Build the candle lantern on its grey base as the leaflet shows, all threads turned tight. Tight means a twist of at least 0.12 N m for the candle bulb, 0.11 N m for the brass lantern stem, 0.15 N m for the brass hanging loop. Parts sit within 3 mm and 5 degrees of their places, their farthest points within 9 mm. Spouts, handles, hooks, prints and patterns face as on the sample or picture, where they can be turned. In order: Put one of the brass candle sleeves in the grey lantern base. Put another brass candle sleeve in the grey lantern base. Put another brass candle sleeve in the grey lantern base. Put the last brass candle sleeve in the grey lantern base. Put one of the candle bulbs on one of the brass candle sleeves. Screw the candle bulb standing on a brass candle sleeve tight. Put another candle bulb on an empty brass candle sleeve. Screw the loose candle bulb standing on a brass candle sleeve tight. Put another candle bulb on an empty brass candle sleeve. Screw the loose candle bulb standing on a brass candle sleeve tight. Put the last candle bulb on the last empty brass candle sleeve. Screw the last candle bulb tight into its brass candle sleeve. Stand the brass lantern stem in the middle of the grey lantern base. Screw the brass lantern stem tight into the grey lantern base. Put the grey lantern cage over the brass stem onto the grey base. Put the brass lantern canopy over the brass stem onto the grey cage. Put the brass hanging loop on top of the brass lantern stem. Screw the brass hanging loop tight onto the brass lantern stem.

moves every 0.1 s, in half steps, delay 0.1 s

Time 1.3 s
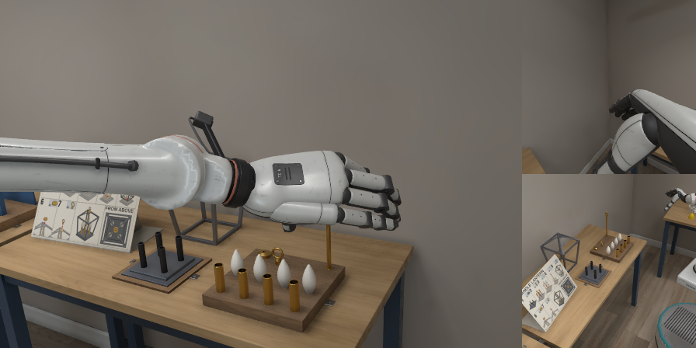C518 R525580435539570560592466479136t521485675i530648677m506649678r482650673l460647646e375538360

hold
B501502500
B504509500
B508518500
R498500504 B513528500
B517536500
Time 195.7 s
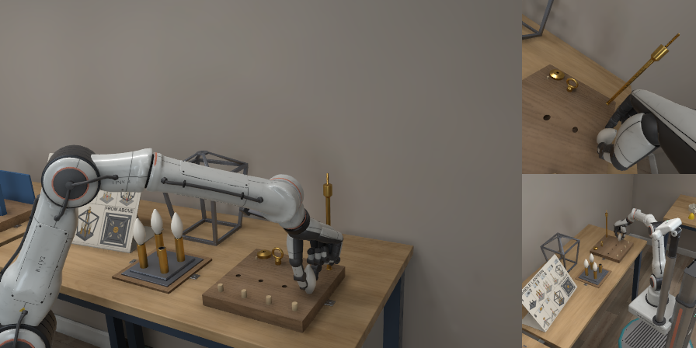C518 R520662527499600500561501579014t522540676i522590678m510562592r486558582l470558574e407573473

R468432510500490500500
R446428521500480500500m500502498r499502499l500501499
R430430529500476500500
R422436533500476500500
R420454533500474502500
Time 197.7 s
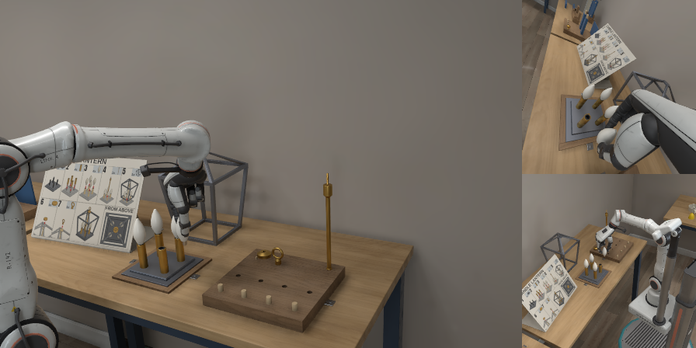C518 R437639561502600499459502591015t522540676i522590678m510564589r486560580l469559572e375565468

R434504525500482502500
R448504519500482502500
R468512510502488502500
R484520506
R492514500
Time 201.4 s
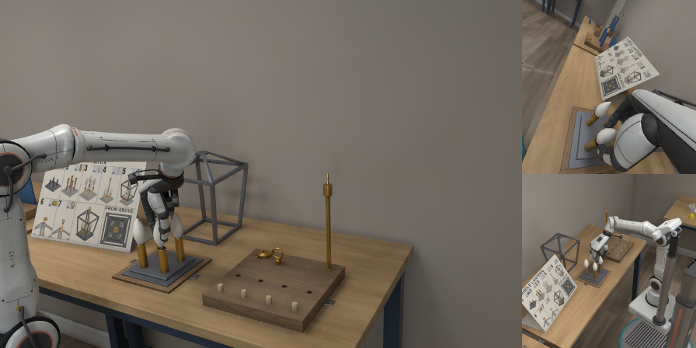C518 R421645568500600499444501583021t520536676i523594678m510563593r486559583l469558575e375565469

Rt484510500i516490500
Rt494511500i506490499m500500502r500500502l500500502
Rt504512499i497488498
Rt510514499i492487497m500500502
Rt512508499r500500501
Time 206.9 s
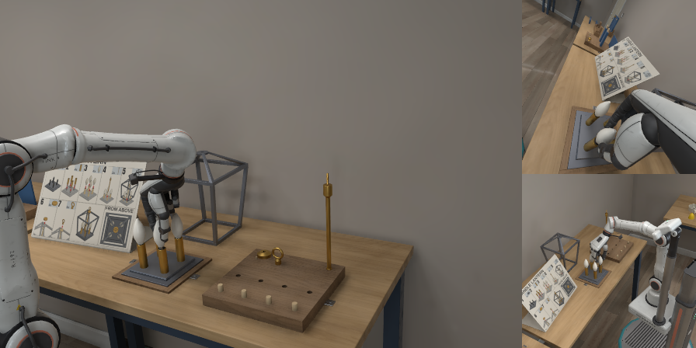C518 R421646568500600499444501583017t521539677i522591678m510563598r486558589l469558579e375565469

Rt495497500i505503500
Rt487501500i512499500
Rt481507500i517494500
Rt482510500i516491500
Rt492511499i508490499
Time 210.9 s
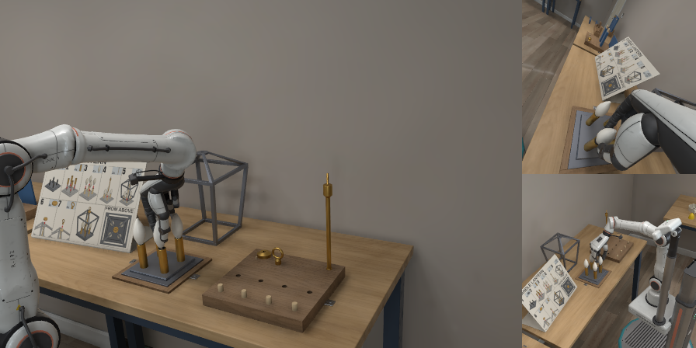C518 R421646568500600499444501583017t522539676i522592678m510563598r486558589l469558579e375565469

Rt485502500i514498500
Rt481508500i518492500
Rt484510500i515491500
Rt494511500i506490499
Rt504512499i497489498
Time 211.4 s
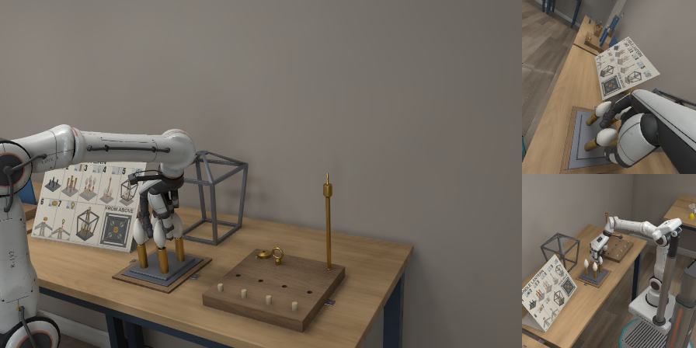C518 R421646568500600499444501583009t500544676i542586678m510563598r486558589l469558579e375565469

Rt510513498i492486496
Rt512508499i494490497
Ri494491497
Rt512507499i494492497
R500500498t513507498i493492496
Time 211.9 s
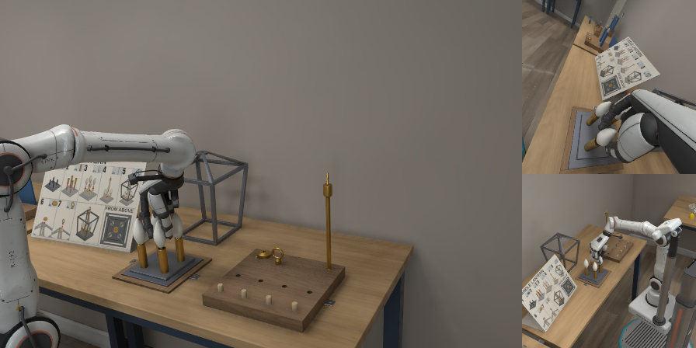C518 R421646568500600499444501583003t504548676i539582678m510563598r486558589l469558579e375565469

Rt514508498i492492496
Rt515509497i491491496
Rt515510497i491490496
Rt514512496i493489496
Rt512514496i495488496
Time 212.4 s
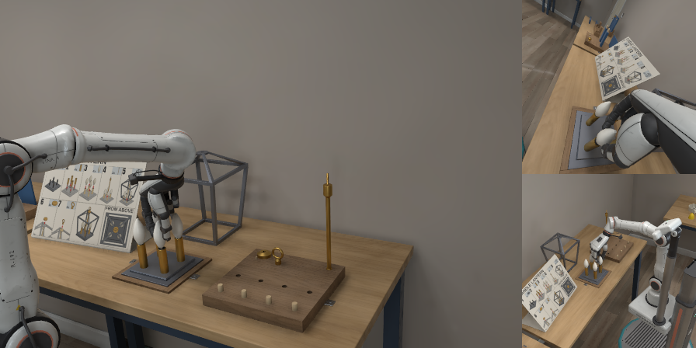C518 R421646568500600499444501583013t513541676i528588678m510563598r486558589l469558579e375565469

Rt505500500i496501500
Rt502497500i498504500
Rt501496500i500505500
Rt497497499i504503499
Rt489500500i511500500
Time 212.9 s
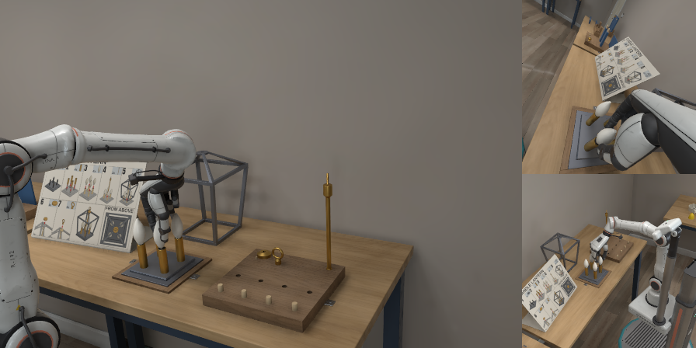C518 R421646568500600499444501583019t521538677i522593678m510563598r486558589l469558579e375565469

Rt482506500i517495500
Rt482510500i517491500
Rt490510500i510490500
Rt500511499i500489498
Rt509513499i494487497
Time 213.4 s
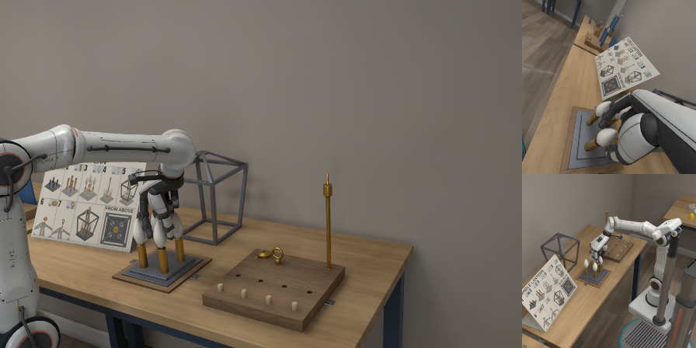C518 R421646568500600499444501583006t500546676i543584678m510563598r486558589l469558579e375565469

Rt510513498i492487496
Rt511507500i494491498
Rt512507499i494492497
Rt513507498i493492496
Rt514507498i492492496
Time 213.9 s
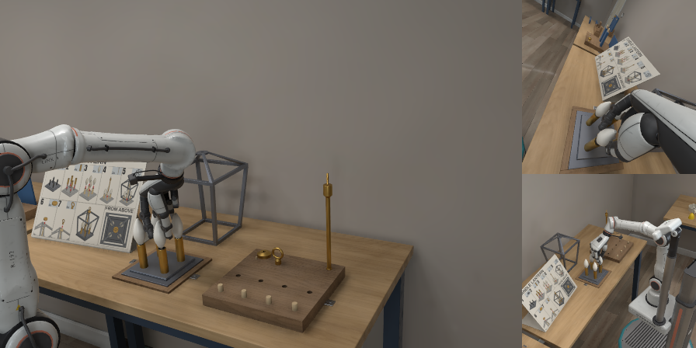C518 R421646568500600499444501583004t504548677i539582678m510563598r486558589l469558579e375565469

Rt515509497i491492496
Rt515510497i492491496
Rt514512496i493489496
Rt512513496i494488496
Rt510514496
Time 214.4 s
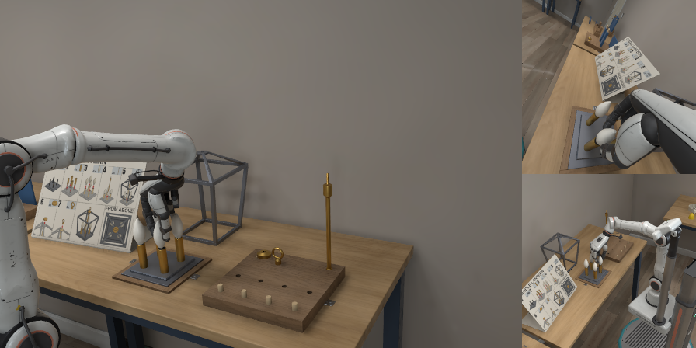C518 R421646569500600499444501583014t516541677i527589678m510563598r486558589l469558579e375565469

Rt503498500i497503500
Rt501496499i499506500
Rt499496499i502505500
Rt492498500i508502500
Rt484503500i515497500
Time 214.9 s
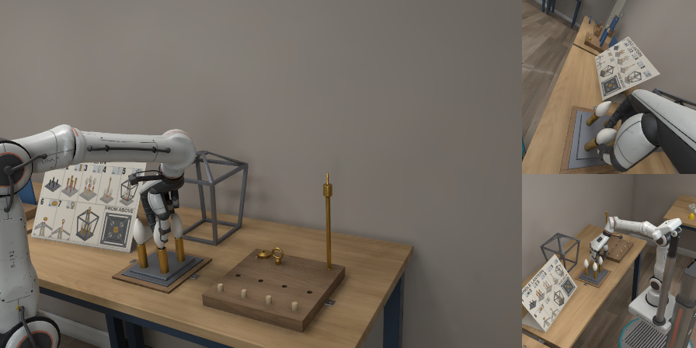C518 R421646568500600499444501583021t521536676i523594678m510563598r486558589l469558579e375565469

Rt481509500i518492500
Rt486511500i513490500
R500500498t496511500i504490499
Rt506512499i496488497
Rt510513498i492487496
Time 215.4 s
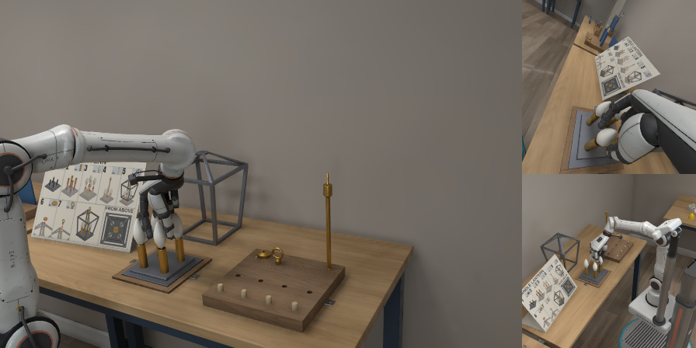C518 R421646568500600499444501583006t500547676i543584678m510563598r486558589l469558579e375565469

Rt511508500i494490498
Rt511507500i494491498
Rt513507499i494492497
Rt513507498i492492496
Rt515508497i492492495
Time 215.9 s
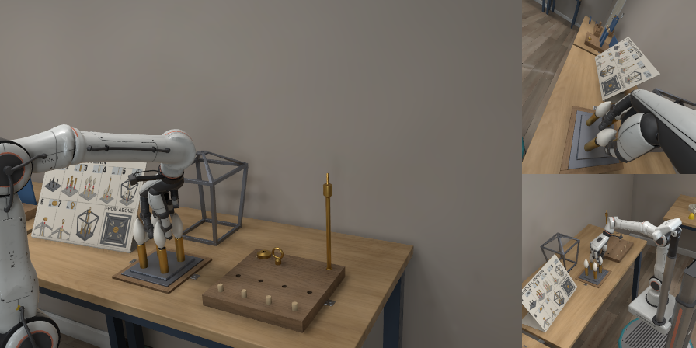C518 R421646568500600499444501583005t504547677i538583679m510563598r486558589l469558579e375565469

Rt515509497i491491496
Rt515511497i492490496
Rt514513496i493488496
Ri496488496
Rt504499499i496501500
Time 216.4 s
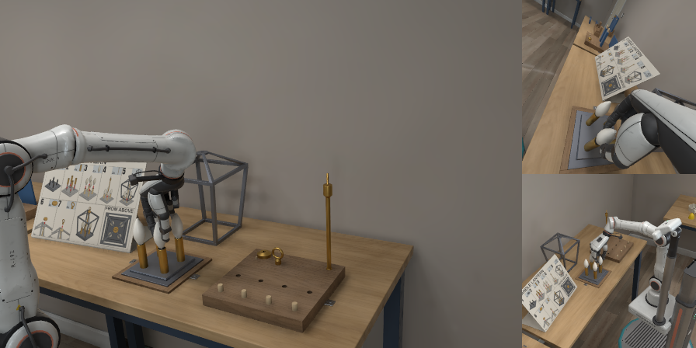C518 R421646569500600499444501583015t519540677i524589678m510563598r486558589l469558579e375565469

Rt502496499i499504500
Rt500496500i500505500
Rt495497500i505503500
Rt487501500i513499500
Rt481507500i518494500
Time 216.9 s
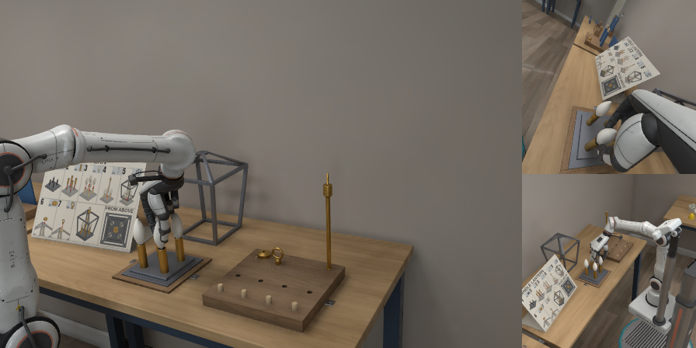C518 R421646568500600499444501583021t520536676i523594678m510563598r486558589l469558579e375565469

Rt482510500i516491500
Rt492511500i508490499
Rt503512499i499489498
Rt510513499i493487497
Rt512508499i493490497
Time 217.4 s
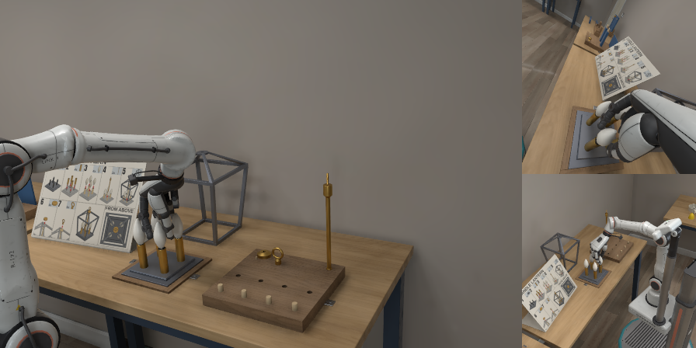C518 R421646568500600499444501583003t501548676i542582677m510563598r486558589l469558579e375565469

hold
Rt512507499i494492497
Rt512508498i493492496
Rt514508498i492492496
Rt514509497i491491496
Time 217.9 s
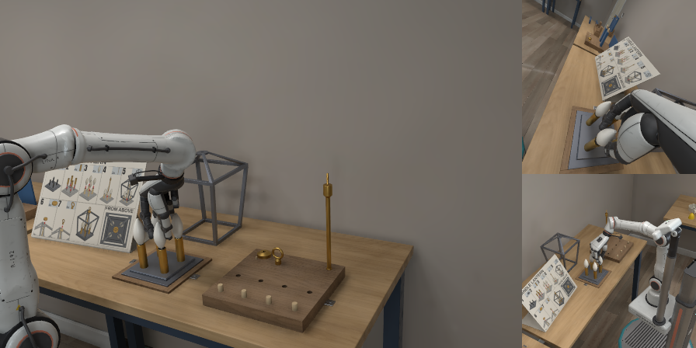C518 R421646568500600499444501583006t506546676i537584678m510563598r486558589l469558579e375565469

Rt515510497i492490496
Rt514512496i492489496
Rt512513496i494488496
Rt506500500i495501500
Rt503498500i498503500
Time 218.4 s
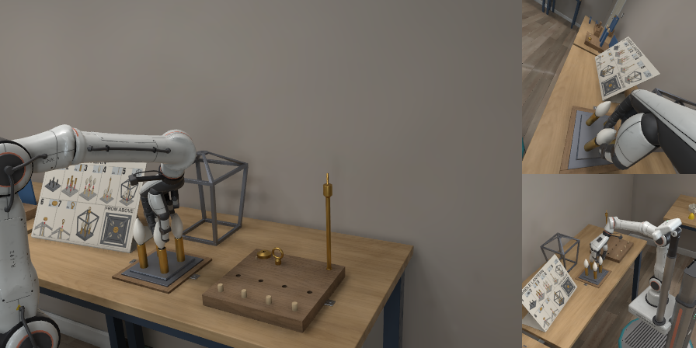C518 R421646568500600499444501583015t519540676i523589678m510563598r486558589l469558579e375565469

Rt501496500i500505500
Rt499497499i503504499
Rt491499500i510501500
Rt483504500i516496500
Rt481509500i518491500
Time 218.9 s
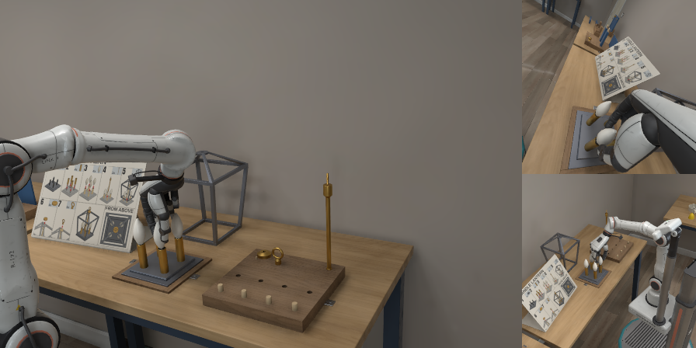C518 R421646568500600499444501583021t518536676i526594678m510563598r486558589l469558579e375565469

Rt487510500i511490500
Rt498511499i502490499
Rt507513499i494488497
Rt511513498i493487496
Rt511508499i494491497
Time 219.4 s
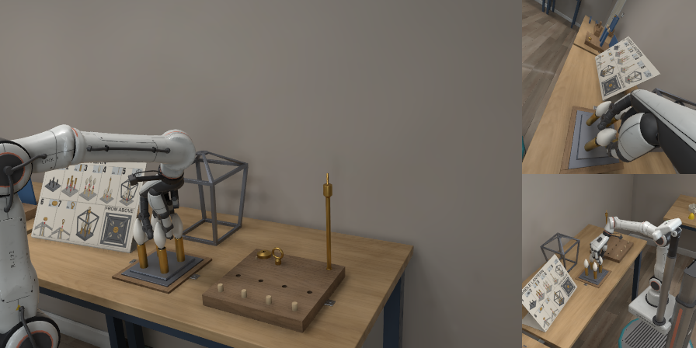C518 R421646568500600499444501583002t502549676i541581677m510563598r486558589l469558579e375565469

Rt511507499
Rt512506499i493492497
R500500498t513507498i492492496
Rt515508498i491492496
Rt515509497i491491496
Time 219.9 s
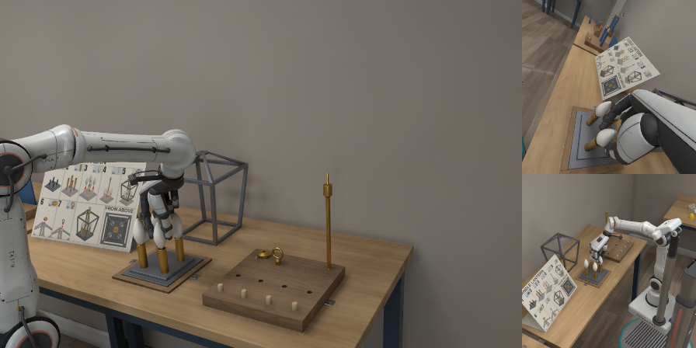C518 R421646568500600499444501583008t507545676i535585678m510563598r486558589l469558579e375565469

Rt515511497i492490496
Rt514513496i494488496
Ri497488496
Rt504499499i497502500
Rt502496499i499505500
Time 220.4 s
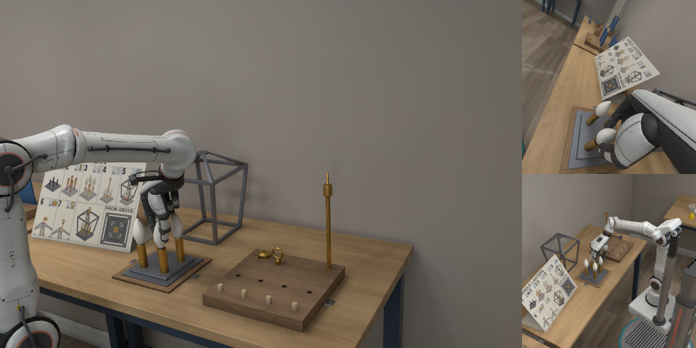C518 R421646568500600499444501583015t521540677i522589678m510563598r486558589l469558579e375565469

Rt499495500i500505500
Rt493497500i506503500
Rt485502500i514498500
Rt481508500i518493500
Rt484510500i515490500
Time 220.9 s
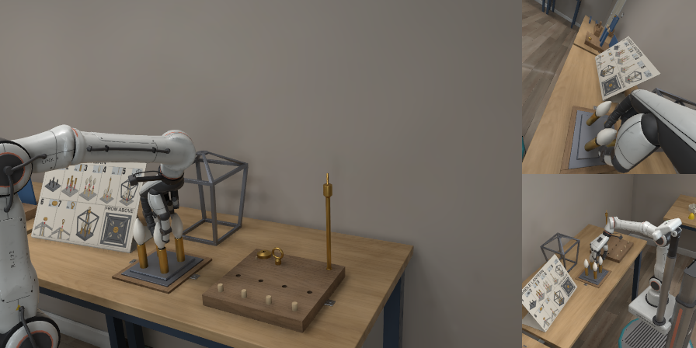C518 R421646568500600499444501583019t511537676i532593678m510563598r486558589l469558579e375565469

Rt494511500i506490499
Rt504512499i497488498
Rt511514499i493487497
Rt512508500
Ri494492497
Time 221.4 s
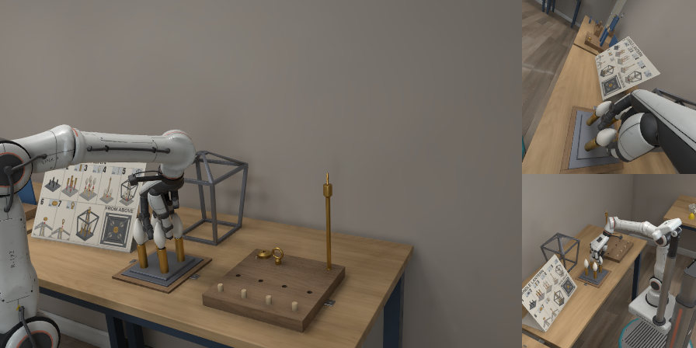C518 R421646568500600499444501583001t502550676i540581678m510563598r486558589l469558579e375565469

Rt512507499i493492497
Rt513507498i492492496
Rt514508497i492492496
Rt515509497i492491496
Rt515510496i492490495
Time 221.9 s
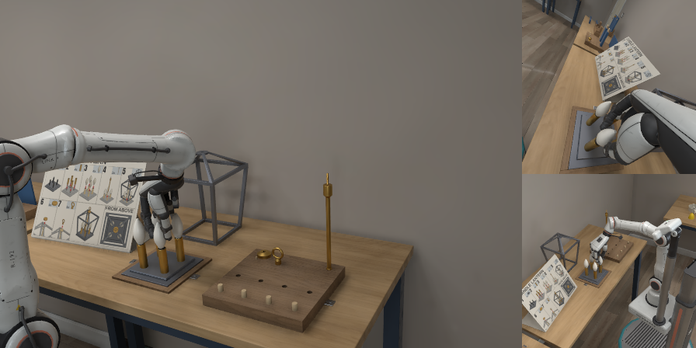C518 R421646568500600499444501583010t509544677i533586678m510563598r486558589l469558579e375565469

Rt514512496i493489496
Rt512514496i495488496
Rt505499500i496501500
Rt502497500i498504500
Rt501495500i499505500
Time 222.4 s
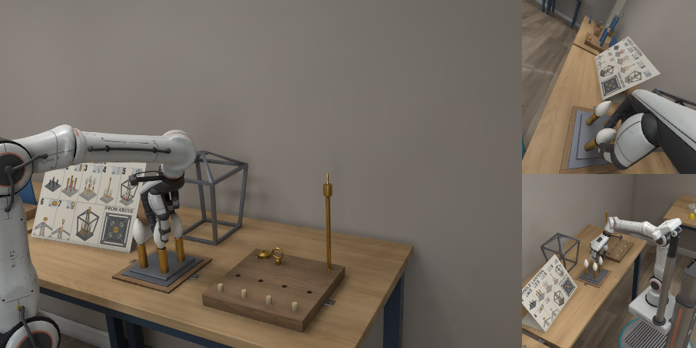C518 R421646568500600499444501583015t521540676i522590678m510563598r486558589l469558579e375565469

Rt497497500i504503500
Rt489500500i511500500
Rt482506500i517495500
Rt482510500i517491500
Rt490510499i510490499
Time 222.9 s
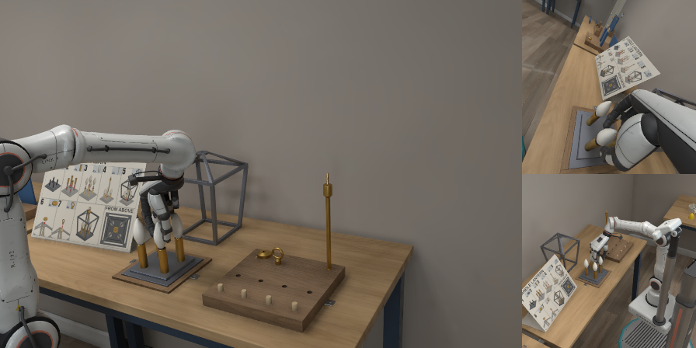C518 R421646568500600499444501583017t507539677i536591678m510563598r486558589l469558579e375565469

Rt500511499i500489498
Rt508513499i494487497
Rt510513499i493487497
Rt511508500i494491498
Rt512507499i494492497
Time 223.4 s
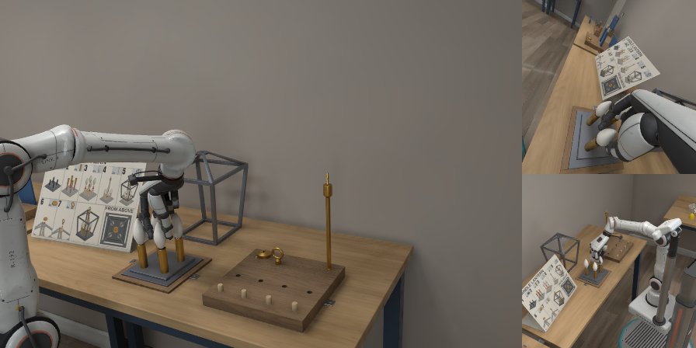C518 R421646568500600499444501583001t503549676i540581678m510563598r486558589l469558579e375565469

Rt513506498i493493496
Rt514507498i492493496
Rt515508497i492492496
R500500498t515510497i492491496
Rt514511496i492489496
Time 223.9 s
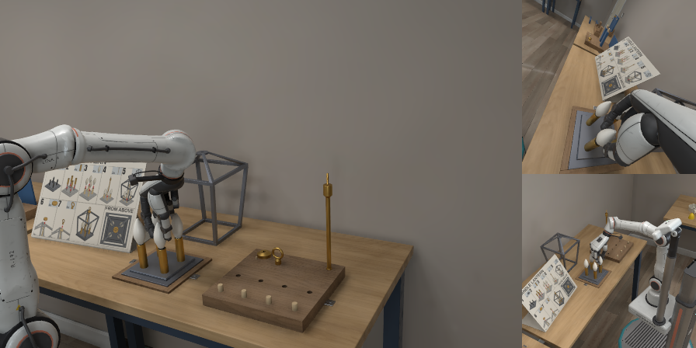C518 R421646568500600499444501583010t510543677i533586678m510563598r486558589l469558579e375565469

Rt512513496i493489496
Rt510514496
Rt503498499i498503500
Rt501496499i499506500
Rt498496500i501505500
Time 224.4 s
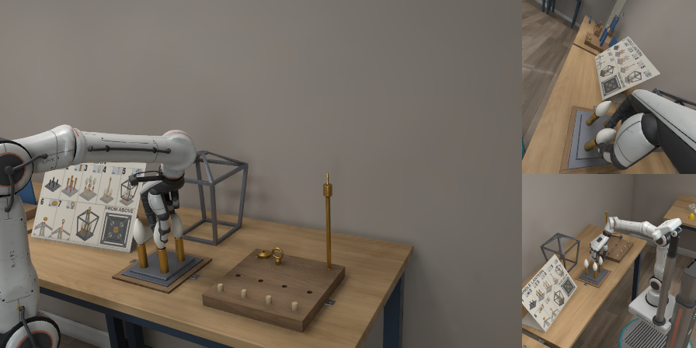C518 R421646568500600499444501583016t522539676i522590678m510563598r486558589l469558579e375565469

Rt492498500i508502500
Rt484503500i515497500
Rt481509500i518492500
Rt486510500i513490500
Rt496511500i504490499
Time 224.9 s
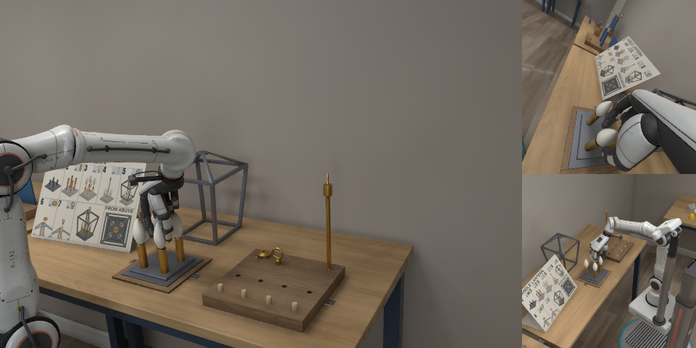C518 R421646568500600499444501583013t503541676i539589678m510563598r486558589l469558579e375565469

Rt505512500i496488498
Rt510513499i493487497
Rt511508500i494491498
R500500498t511507499i494492497
Rt513506498i494492496
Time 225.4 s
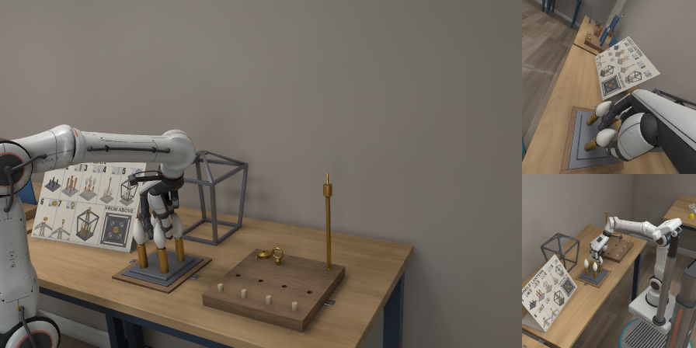C518 R421646568500600499444501583001t503549676i539581678m510563598r486558589l469558579e375565469

Rt513507498i493492496
Rt514508497i492492496
Rt515509497i491492496
Rt516511497i492491496
Rt514512496i493489496
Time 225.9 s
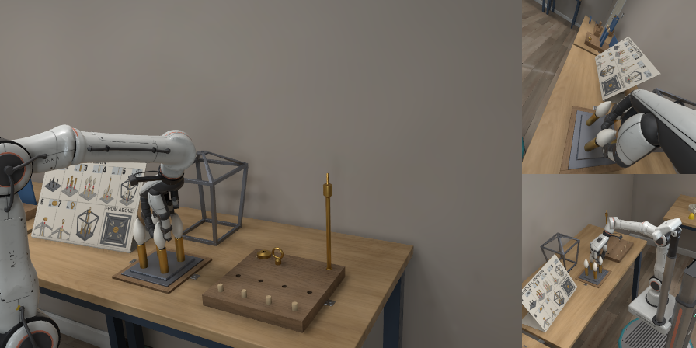C518 R421646568500600499444501583012t512542676i529588678m510563598r486558589l469558579e375565469

Rt512514496
Rt504499499i496502500
Rt502496500i499505500
Rt501495500i500505500
Rt495497500i505503500
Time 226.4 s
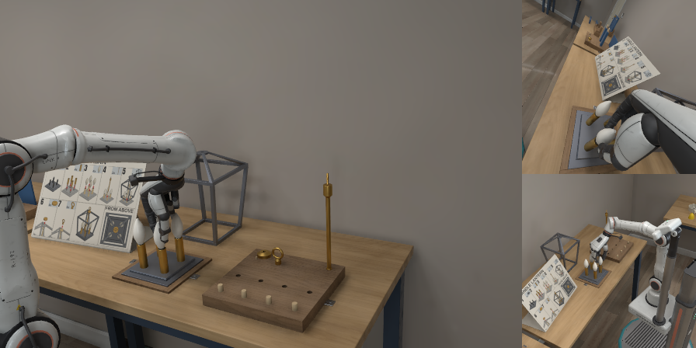C518 R421646568500600499444501583017t521539676i522591678m510563598r486558589l469558579e375565469

Rt486501500i512499500
Rt481507500i518494500
Rt483510500i517491500
Rt492511500i508490500
Rt502512499i498489498
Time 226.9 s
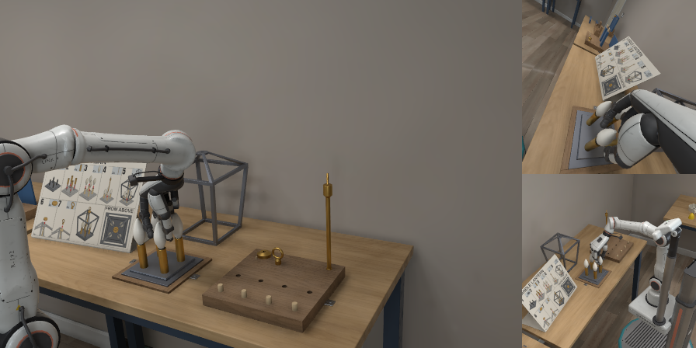C518 R421646568500600499444501583013t503542676i541589678m510563598r486558589l469558579e375565469

Rt509513499i492486497
Rt512508500i493490497
hold
Rt512507499i494492497
Rt513507498i494492496
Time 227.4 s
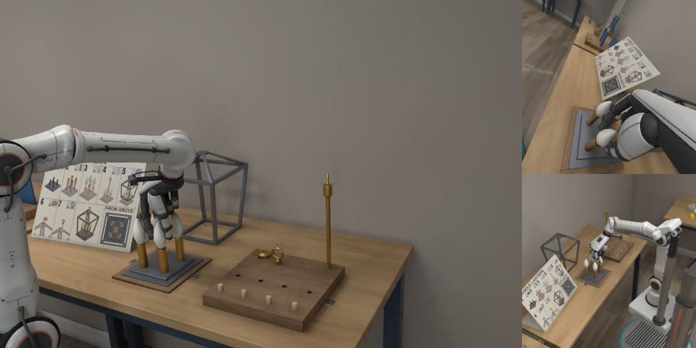C518 R421646568500600499444501583003t504548677i539582678m510563598r486558589l469558579e375565469

Rt514508497i492492496
Rt515509497i492492496
Rt514510497i491491496
Rt514512496i492489496
Rt512513496i494488496
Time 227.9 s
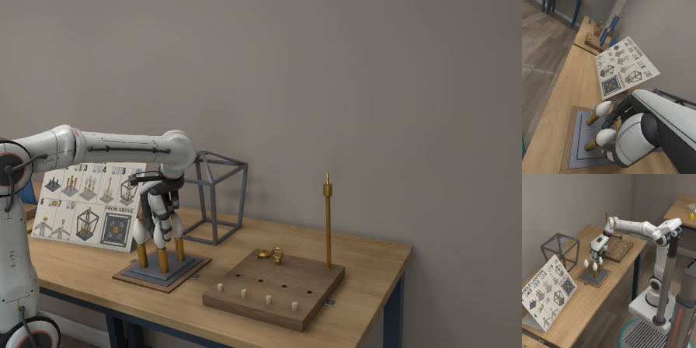C518 R421646568500600499444501583012t513542677i529588678m510563598r486558589l469558579e375565469

Rt506499499i496501499
Rt503498500i498504500
Rt502496500i500505500
Rt498497500i502504500
R500500498t490499500i509501500
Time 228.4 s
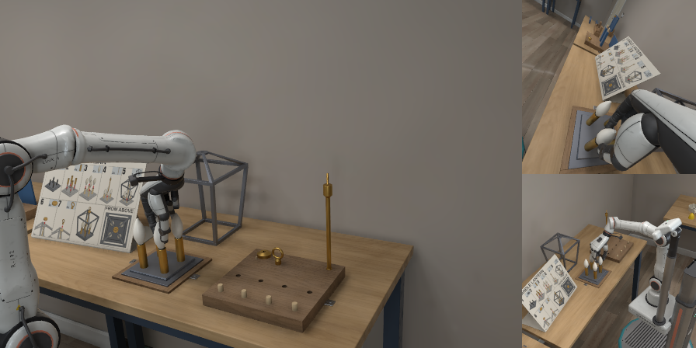C518 R421646568500600499444501583018t521538676i522592678m510563599r486558589l469558579e375565469

Rt482504500i516496500
Rt481509500i518491500
Rt488510500i512490500
Rt499511499i503490499
Rt508513499i495488497
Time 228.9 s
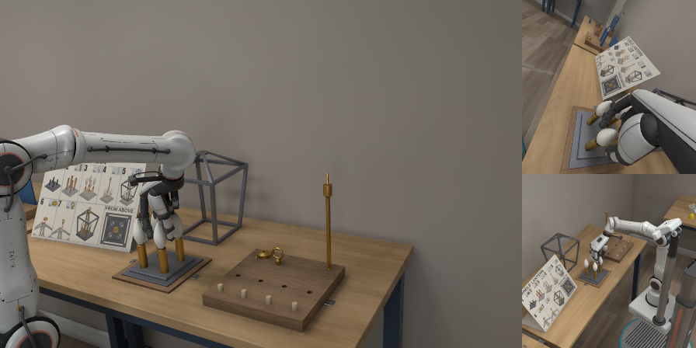C518 R421646568500600499444501583010t500544677i542586678m510563598r486558589l469558579e375565469

Rt510513498i492487496
Rt511507499i494491497
hold
Ri495492497
Rt511508499
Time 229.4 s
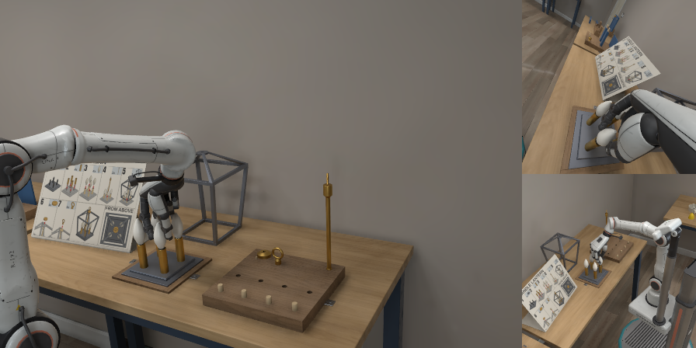C518 R421646568500600499444501583003t504548676i539582678m510563598r486558589l469558579e375565469

Rt511508499i494492497
Rt511508498i494491496
Rt511509498i494491496
Rt511510498
Rt510510498i496490496
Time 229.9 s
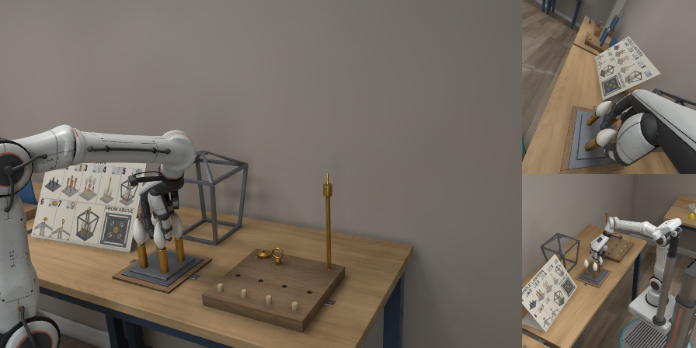C518 R421646568500600499444501583008t508545676i535585678m510563598r486558589l469558579e375565469

Rt500499500i500502500
Rt497496500i502504500
Ri503504500
Rt496499500i504501500
Rt494502500i505498500
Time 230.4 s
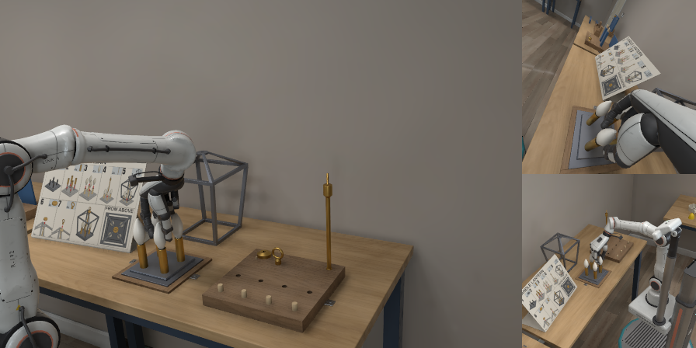C518 R421646568500600499444501583014t507541676i535590678m510563598r486558589l469558579e375565469

Rt493505500i507495500
Rt494505500i505495500
Rt500507499i501493499
Rt506510499i495490498
Rt511513499i493487497
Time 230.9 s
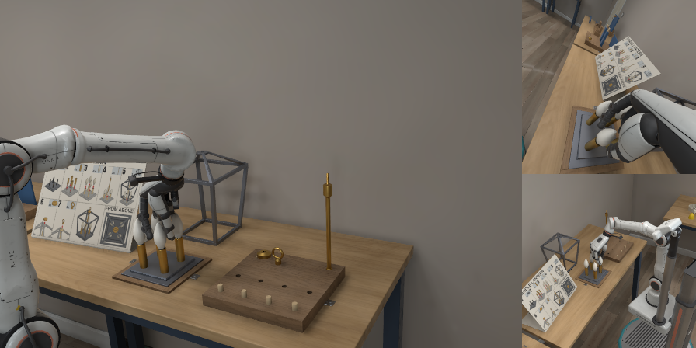C518 R421646568500600499444501583006t499546676i543584678m510563598r486558589l469558579e375565469

Rt512508500i494491498
hold
hold
Rt509508499
hold
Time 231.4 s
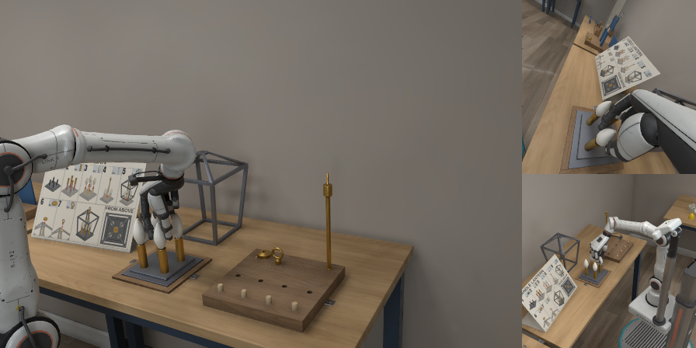C518 R421646568500600499444501583003t504548677i540582678m510563598r486558589l469558579e375565469

Rt509508499
Ri495491496
hold
hold
Rt506512498i496489496
